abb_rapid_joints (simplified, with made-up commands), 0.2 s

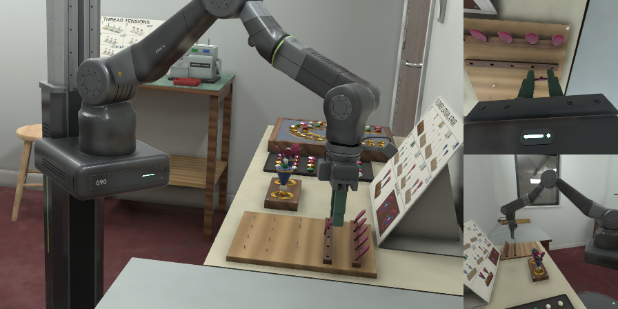R joints -19 64 48 0 68 -34, 726 166 81, 0 0 -100, 80 -60 0, 23. Torso joints 462. Base. Camera 1569 -740 538, -77 58 -27, 59 80 6
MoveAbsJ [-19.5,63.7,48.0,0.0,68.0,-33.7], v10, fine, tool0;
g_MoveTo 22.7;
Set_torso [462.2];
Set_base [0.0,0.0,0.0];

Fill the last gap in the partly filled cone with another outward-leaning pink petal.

MoveAbsJ [-23.2,57.2,58.5,0.0,64.0,-44.5], v400, fine, tool0;
g_MoveTo 17.7;
Set_base [0.1,-0.1,0.0];
